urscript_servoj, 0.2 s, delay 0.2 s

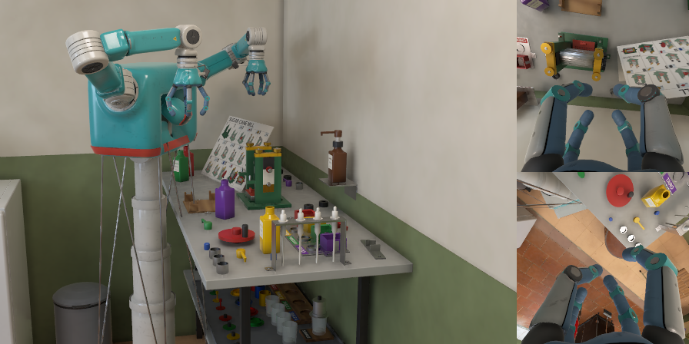R joints 105 99 -79 128 119 -96 113, 305 -352 418, -1 0 -100, 48 -88 0, 7, tips 0 -10 123, 41 0 123, 0 10 123, -41 0 123. L joints 70 93 -37 128 -62 105 -131, 304 349 415, -1 1 -100, -99 15 1, 41, tips 0 27 123, 27 0 123, 0 -27 123, -27 0 123. Torso joints 591. Base. Camera 1047 -2142 646, -28 94 -21, 96 28 0
servoj([1.8309, 1.7300, -1.3815, 2.2348, 2.0824, -1.6679, 1.9692]) # right
rq_move(242) # right
set_thumb([0.000, -0.010, 0.123]) # right
set_index([0.041, 0.000, 0.123]) # right
set_middle([0.000, 0.010, 0.123]) # right
set_ring([-0.041, 0.000, 0.123]) # right
servoj([1.2142, 1.6241, -0.6534, 2.2279, -1.0884, 1.8264, -2.2822]) # left
rq_move(173) # left
set_thumb([0.000, 0.027, 0.123]) # left
set_index([0.027, 0.000, 0.123]) # left
set_middle([0.000, -0.027, 0.123]) # left
set_ring([-0.027, 0.000, 0.123]) # left
set_torso([0.591])
set_base([0.000, 0.000, 0.0000])

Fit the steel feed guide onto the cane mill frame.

servoj([1.8288, 1.7241, -1.3832, 2.2306, 2.0795, -1.6660, 1.9696]) # right
set_ring([-0.042, 0.000, 0.124]) # right
servoj([1.2069, 1.6306, -0.6528, 2.2256, -1.0868, 1.8160, -2.2832]) # left
set_base([0.000, -0.003, 0.0880])
